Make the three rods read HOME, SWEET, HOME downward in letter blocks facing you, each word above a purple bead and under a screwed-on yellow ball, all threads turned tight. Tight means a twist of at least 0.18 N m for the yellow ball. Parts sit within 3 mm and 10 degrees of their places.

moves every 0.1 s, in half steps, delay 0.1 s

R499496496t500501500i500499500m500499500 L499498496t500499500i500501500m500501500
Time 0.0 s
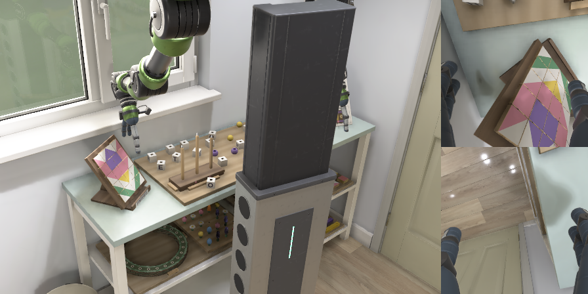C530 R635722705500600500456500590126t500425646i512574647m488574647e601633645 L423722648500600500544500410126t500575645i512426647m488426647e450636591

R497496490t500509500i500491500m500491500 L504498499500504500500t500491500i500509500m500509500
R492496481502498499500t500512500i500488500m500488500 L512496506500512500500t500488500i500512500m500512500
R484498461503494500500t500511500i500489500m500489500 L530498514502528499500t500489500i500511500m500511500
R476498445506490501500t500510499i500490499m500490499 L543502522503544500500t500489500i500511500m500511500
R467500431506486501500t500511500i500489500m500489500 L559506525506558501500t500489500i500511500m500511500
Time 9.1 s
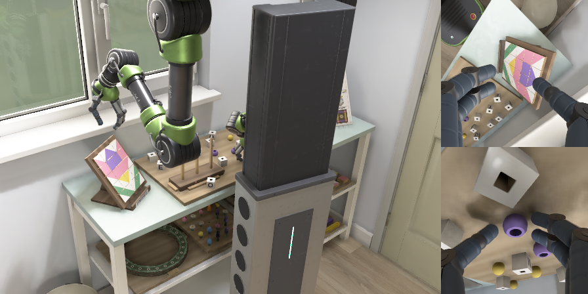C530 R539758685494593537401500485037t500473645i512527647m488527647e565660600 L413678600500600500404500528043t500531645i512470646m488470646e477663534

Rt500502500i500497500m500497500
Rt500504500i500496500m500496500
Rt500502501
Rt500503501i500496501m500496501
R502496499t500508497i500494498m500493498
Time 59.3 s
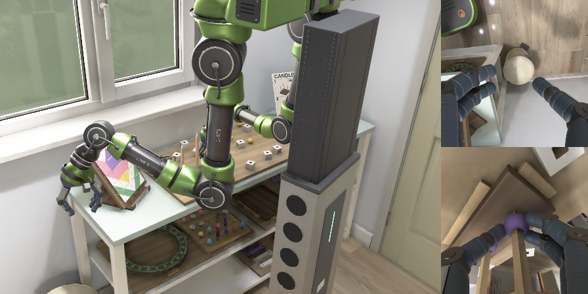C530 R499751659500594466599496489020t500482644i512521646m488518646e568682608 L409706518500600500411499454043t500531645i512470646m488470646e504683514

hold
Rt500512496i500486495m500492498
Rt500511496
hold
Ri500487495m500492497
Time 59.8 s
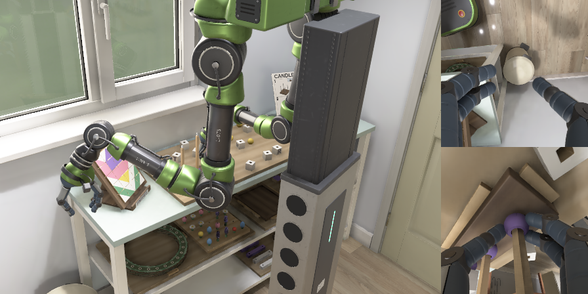C530 R499752659500594467599496489020t500482644i512521646m488518646e568682608 L409706518500600500411499454043t500531645i512470646m488470646e504683514

Rt500509497i500490497m500494498
Rt500503499i500496499m500498499
R503498500500502500500t500499500i500501500m500501500
Rt500498500i500502500m500502500
R502494499t500497500i500503500m500503500
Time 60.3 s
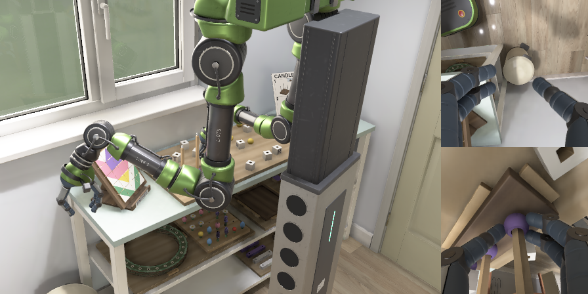C530 R499752659500594467599496489022t500481645i512522647m488519646e568682608 L409706518500600500411499454043t500531645i512470646m488470646e503683514

R502480499t500496500i500504500m500504500
R502462499500498500500t500490500i500508500m500509500
R502428499t500491501i500506500
R502400499
R502376499
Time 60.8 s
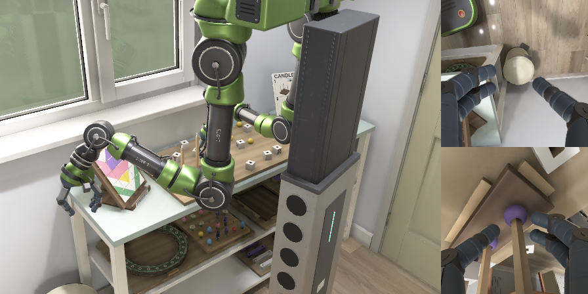C530 R499747660500594467599496488039t500472645i512529647m488527646e568682607 L409706518500600500411499454043t500531645i512470646m488470646e504683514

R500366500
R491364508t500499500
R477370516498502501500
R454398529498506501500
R438436540498510501500
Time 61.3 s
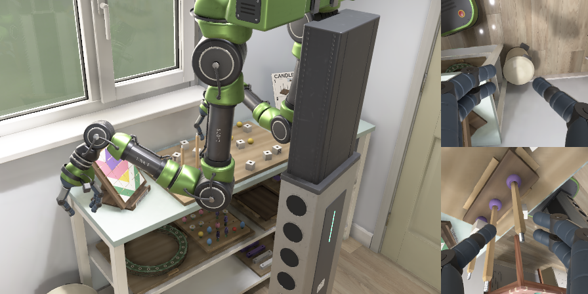C530 R498719661499594467599497488044t500469646i512530647m488530646e567682609 L409706518500600500411499454043t500531645i512470646m488470646e504683514

R427492549498516501500
R424538549497520503500
R427576549498522504500
R428596548498524504500
R430606547499524506500
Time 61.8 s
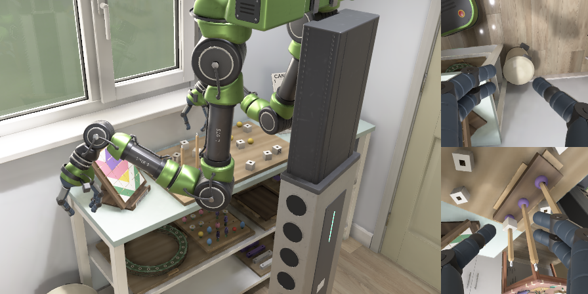C530 R482717670495594465597497477044t500469646i512530647m488530646e557679620 L409706518500600500411499454043t500531645i512470646m488470646e504683514

R431610545499524506500
R436608542501522504500
R443604538500520503500
R459586528500516503500
R475564517
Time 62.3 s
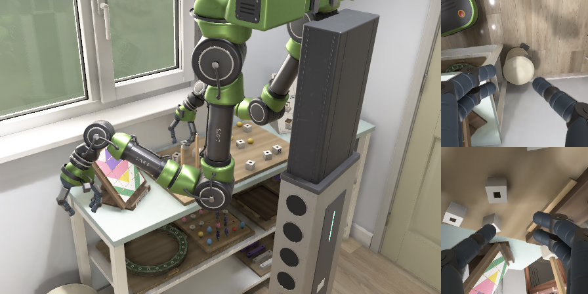C530 R467740680487593465592499462044t500469646i512530647m488530646e548674629 L409706518500600500411499454043t500531645i512470646m488470646e504683514

R491538508
R498516501
R500502500501502502500
hold
hold
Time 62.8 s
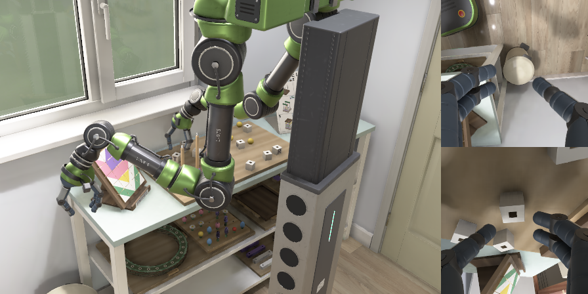C530 R464749682484593466591500458044t500469646i512530647m488530646e544671633 L409706518500600500411499454043t500531645i512470646m488470646e504683514

R503508500
R503518500
R503526500
R502530499502502499500
R502528499
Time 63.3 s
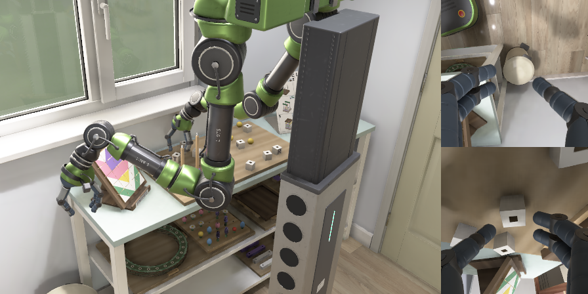C530 R464751683484593466590500457044t500469646i512530647m488530646e544671634 L409706518500600500411499454043t500531645i512470646m488470646e504683514

R502524499
R502516499
R502512499
hold
hold
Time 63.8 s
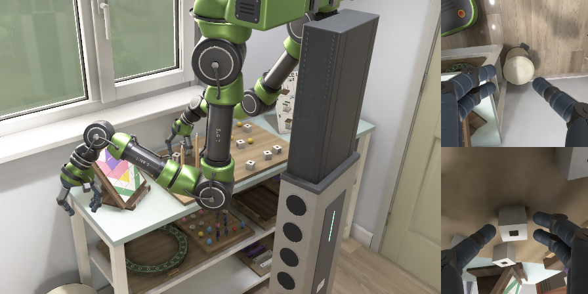C530 R464756683484593466590500457044t500469646i512530647m488530646e542670635 L409706518500600500411499454043t500531645i512470646m488470646e504683514

hold
hold
R502500499t500505500i500495500m500496500
R502500499500498503500
Rt500505500i500495500m500496500
R503500500t500505500i500495500m500496500
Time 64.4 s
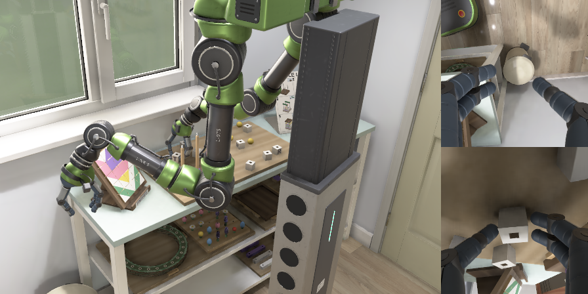C530 R464757683484593466590500457037t500473646i512526647m488527646e542669635 L409706518500600500411499454043t500531645i512470646m488470646e504683514

R503500500500500500500t500505500i500495500m500496500
R502498499m500496500
R502494499t500505499i500496499
R502490499t500513495i500490497m500491498
R505482496t500520491i500484494m500486495
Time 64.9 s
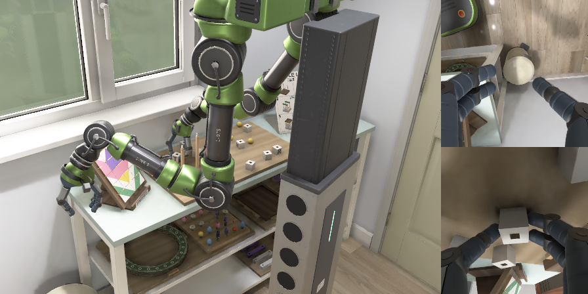C530 R464757683484593466590500457029t500477646i512523647m488523646e542669636 L409706518500600500411499454043t500531645i512470646m488470646e504683514

R508472491t500516493i500487495m500488496
R521458475t500514495i500486495
R534448457t500513496i500486496
R548460438t500514495i500485495m500487496
R554476433t500515495
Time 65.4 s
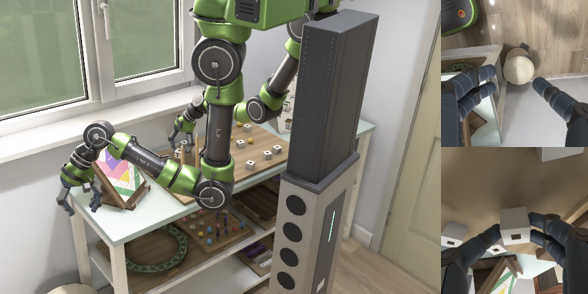C530 R467749678484593466590501457026t500479644i512522646m488523646e547674629 L409706518500600500411499454043t500531645i512470646m488470646e504683514

R544498443
R531508462499500498500i500486496
R513510481
hold
Rt500514496
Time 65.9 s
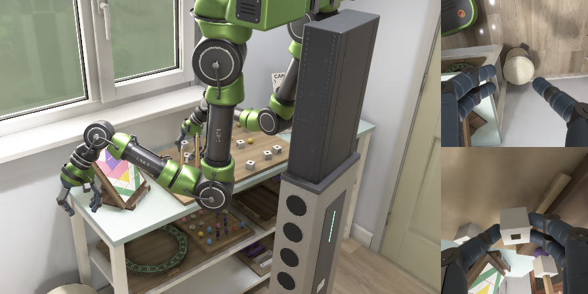C530 R475749669484593466590500457026t500479644i512522646m488522646e557679618 L409706518500600500411499454043t500531645i512470646m488470646e504683514

R502498499
hold
Rt500513496i500487496m500489497
R502490499t500512496i500488496m500490497e500492500 L502490499e498492501
R502474499i500489496m500491497e500476500 L502474499e498476501
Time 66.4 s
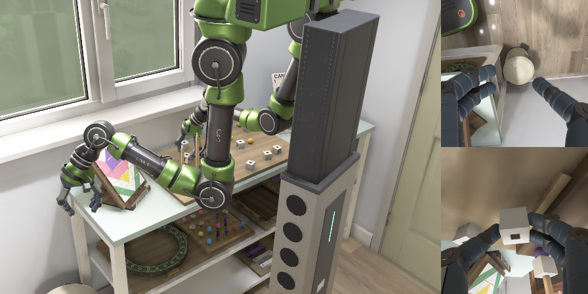C530 R475749669484593466590500457026t500479645i512522646m488522646e557679618 L409706518500600500411499454043t500531645i512470646m488470646e504683514

R502456499t500511497i500489497e500460500 L502454499e497460500
R503440500i500490497e502450499 L503440500e496450501
R503436500e502448499 L503436500e493448501
R503440500e500448500 L503440500e496448501
R502446499t500511497m500492498e498448501 L502446499e497448500
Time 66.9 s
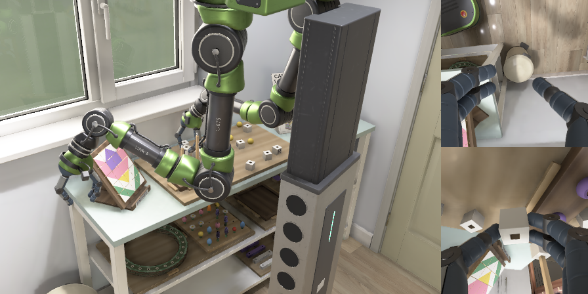C530 R475739669484593466590500457027t500478645i512522646m488522646e557672618 L409695518500600500411499454043t500531645i512470646m488470646e503675514

R502450499e498448501 L502450499e500448500
R502448499t500510497e498448501 L502450499e500448500
R502454499e498448501 L502456499e502448499
R502468499i500491498m500493498e497456503 L502468499e504458499
Rt500509497
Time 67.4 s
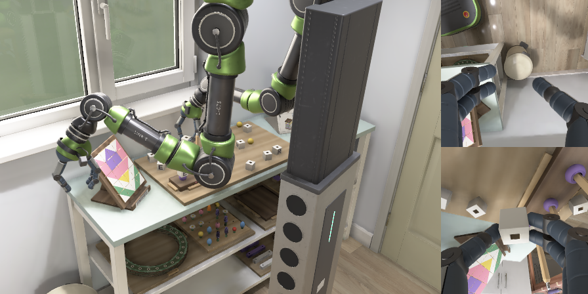C530 R475728669484593466590500457027t500478645i512522646m488522646e557661618 L409685518500600500411499454043t500531645i512470646m488470646e503664514

hold
hold
Ri500492497 L502498499
Rm500494498
hold
R503488497m500493498
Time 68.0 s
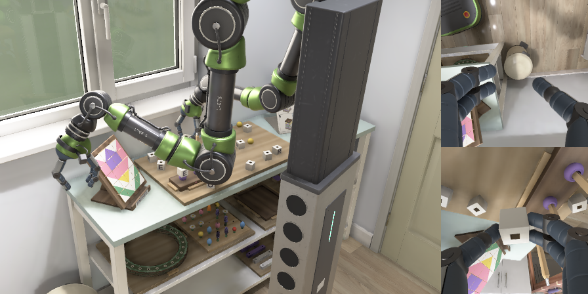C530 R475727669484593466590500457027t500478645i512522646m488522646e557658618 L409684518500600500411499454043t500531645i512470646m488470646e503661514

R505474496501496502500t500510497i500490498m500492498
R508450488503482500500t500511496i500489497m500491497
R512426477507464499500
R520412461509440498500
R526408446509418498500t500511497
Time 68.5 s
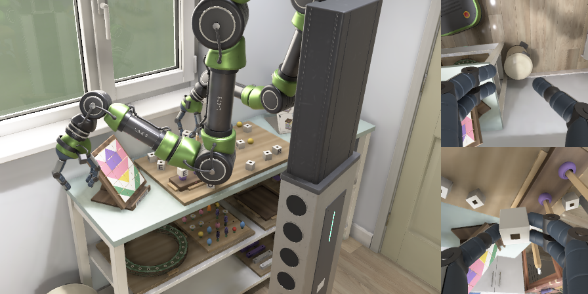C530 R476720667487593467594501465026t500479645i512522647m488522646e558658617 L409684518500600500411499454043t500531645i512470646m488470646e503661514

R532414435505404496500
R534422434502396496500
R534440437496398495500
R530458442491406495500
R525480454489428496500
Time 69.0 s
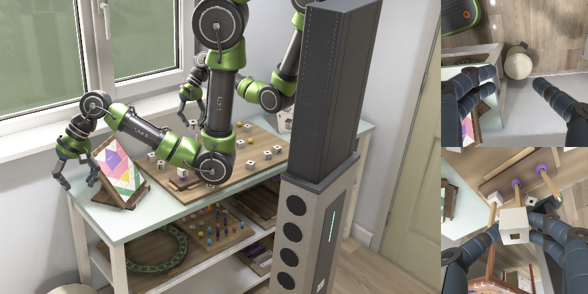C530 R482703655511595470595499531027t500478645i512522647m488522646e556657617 L409684518500600500411499454043t500531645i512470646m488470646e503661514

R518496468491452495500
R509504482493474498500
R505504491496488498500
hold
hold
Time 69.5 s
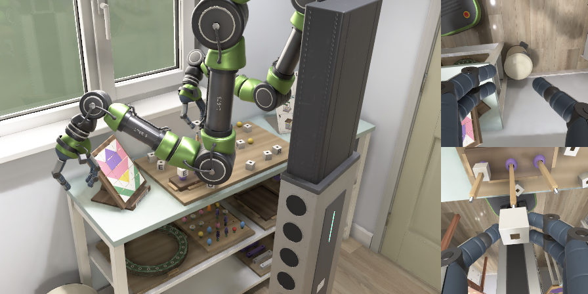C530 R486701648524593472578499563027t500478645i512522647m488522646e552656619 L409684518500600500411499454043t500531645i512470646m488470646e503661514

hold
hold
hold
R503500500t500510497i500490497m500492498
hold
hold
R503498500
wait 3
R503504497
R503510497500502500500
R503516497
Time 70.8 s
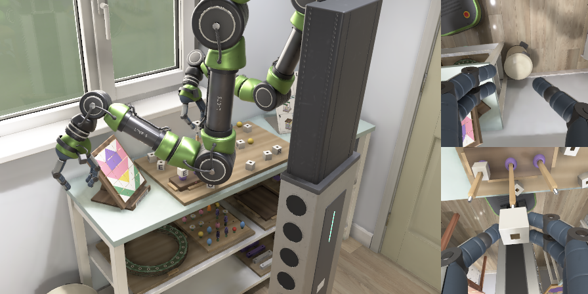C530 R486702649524593471578499563027t500478645i512522647m488522646e552656619 L409684518500600500411499454043t500531645i512470646m488470646e503661514

R503518500
R503520500500502503500
R503522500
R503520497
R502518499500500500500
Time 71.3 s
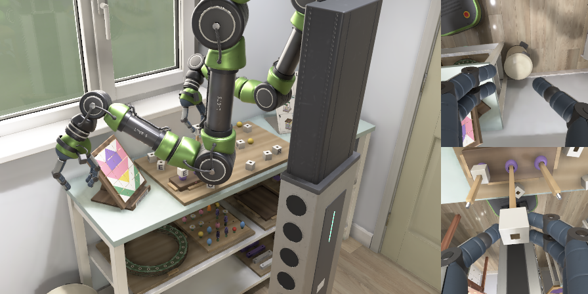C530 R486706649523593471579500562027t500478645i512522647m488522646e552656619 L409684518500600500411499454043t500531645i512470646m488470646e503661514

R502516499
R500518500
R502524499
R502534499
R503546500
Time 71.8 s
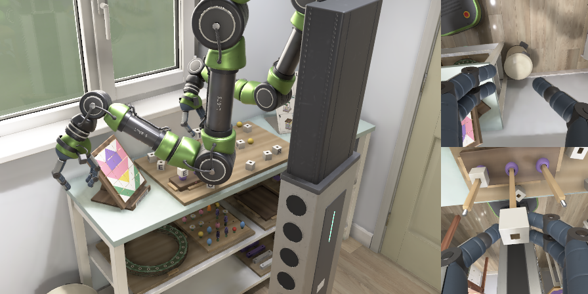C530 R486710648523593471579500562027t500478645i512522647m488522646e552656619 L409684518500600500411499454043t500531645i512470646m488470646e503661514

R503560500
R503578500
R503592500
R503600500
R503598500
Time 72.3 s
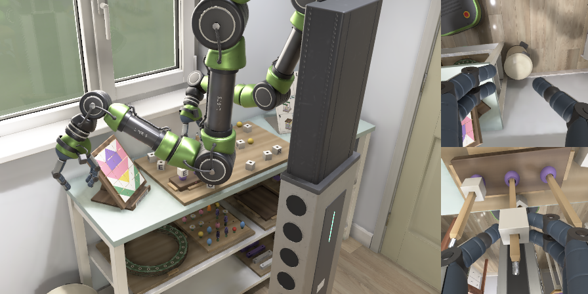C530 R486724648523593470579500562027t500478645i512522646m488522646e551656620 L409684518500600500411499454043t500531645i512470646m488470646e503661514

R503586500
R503570500
R502550499
R502536499
R502524499
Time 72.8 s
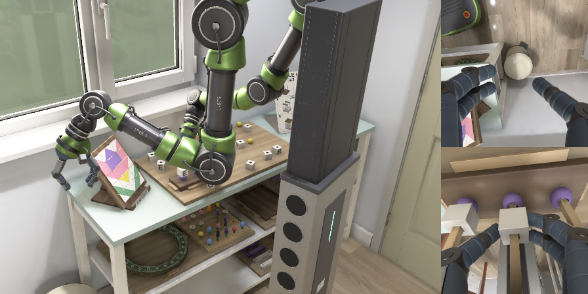C530 R486742649523593470579500562027t500478645i512522646m488522646e546653625 L409684518500600500411499454043t500531645i512470646m488470646e503661514

R503516500
R503508500
hold
hold
hold
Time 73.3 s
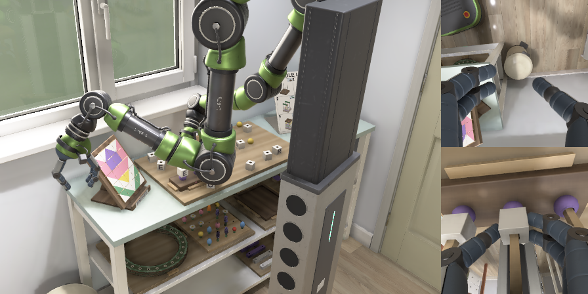C530 R486746649523593471579500562027t500478645i512521646m488522646e544652626 L409684518500600500411500454043t500531645i512470646m488470646e504661514

Rt500505499i500495499m500497499
R502500499502502499500t500501500i500499500m500499500
R502498499t500499500i500502500m500502500
R502494499t500497500i500503500m500503500
R502482499t500496500i500504500m500504500
R502462499498498501500
R502430499m500501500
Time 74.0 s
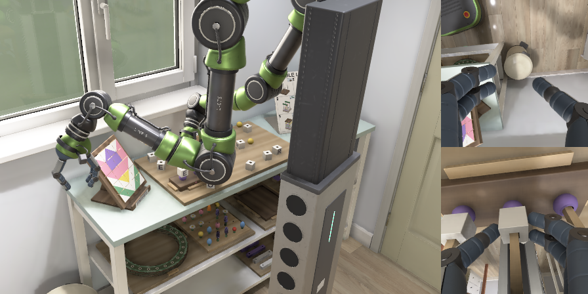C530 R486745649524593471579499561033t500475646i512524647m488525646e545653625 L409684518500600500411499454043t500531645i512470646m488470646e504661514

R502400499t500499500
R503378497t500499500i500501500m500500501
R503370500
R503376510500502500500
R503392529500504500500
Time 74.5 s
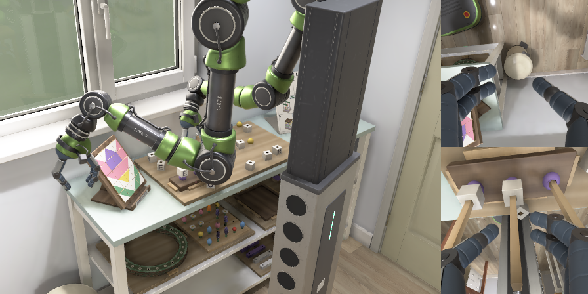C530 R486725648523593471579500562037t500472646i512527647m488526647e551656620 L409684518500600500411499454043t500531645i512470646m488470646e504661514

R505430557502510499500
R505468586504514499500m500501500
R510504611504520499500
R513526621506524501500
R529540621510538502500
